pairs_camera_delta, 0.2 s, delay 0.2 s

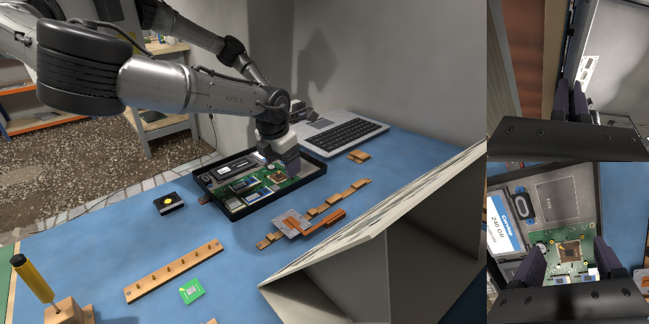R 98 4 649, 28 72 63, 55 42 -72, 71. L 244 -154 943, 55 42 -72, -6 -84 -54, 5. Base. Camera 406, -7 -84 -54

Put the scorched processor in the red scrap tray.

R: position x=+0 y=+8 z=+6 grip=-31 | L: position x=+0 y=+0 z=+0 rotation rx=+0.0 ry=+0.1 rz=-0.2 grip=-5 | base forward=+0 left=+0 turn_left=+0.0
